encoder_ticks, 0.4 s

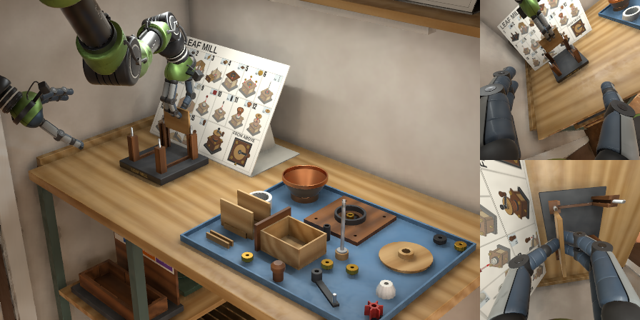R joints -33 35 56 -19 -64 -143, 613 103 142, -13 0 -99, -99 -1 13, 0, tips 0 -7 144, 12 9 146, -12 9 146. L joints -12 -53 135 37 -50 24, 307 135 211, 88 -10 -46, -37 -76 -54, 126, tips 0 75 145, 12 -74 147, -12 -74 147. Torso joints 810. Base. Camera -570 -1291 880, 64 63 -44, 69 -72 -3
1669,2443,2687,1833,1320,421,0,0,-7,144,12,9,146,-12,9,146,1916,1442,3585,2469,1477,2321,126,0,75,145,12,-74,147,-12,-74,147,810,0,0,2048

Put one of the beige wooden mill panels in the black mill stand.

1669,2456,2601,1820,1389,448,0,0,15,132,12,-14,133,-12,-14,133,1917,1442,3585,2469,1476,2321,126,0,75,145,12,-74,147,-12,-74,147,810,0,0,2048
